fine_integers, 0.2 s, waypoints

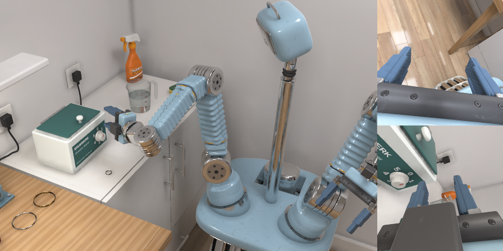R 284 -499 162, -38 -92 -10, -20 -2 98, 46. L 352 254 114, 61 -42 -68, -48 -87 11, 94. Camera 1245 274 921, -75 -37 -55, -45 89 0
28447,-49948,16192,16000,-4760,-1626,4647,35199,25396,11433,25640,-6009,10765,9400

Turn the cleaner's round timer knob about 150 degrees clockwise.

28162,-50554,15686,15627,-3448,-2789,4647,35187,25384,11459,25635,-6011,10777,9400
